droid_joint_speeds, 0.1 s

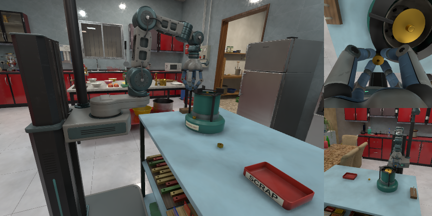R joints -4 1 -1 109 -1 71 136, 540 28 234, 0 0 -100, -68 -74 0, 22, tips 0 -20 158, 21 0 157, 0 20 158, -20 0 158. Torso joints 578. Base. Camera 72 -758 374, 33 90 -29, 94 -34 2

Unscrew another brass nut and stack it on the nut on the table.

[0.09, -0.11, 0.01, -0.01, -0.01, 0.00, -0.49, 0.97, 0.000, 0.018, -0.012, -0.035, 0.000, -0.018, 0.000, -0.036, -0.022, 0.038, 0.000, -0.021, 0.000, 0.000, 0.000, 0.00]
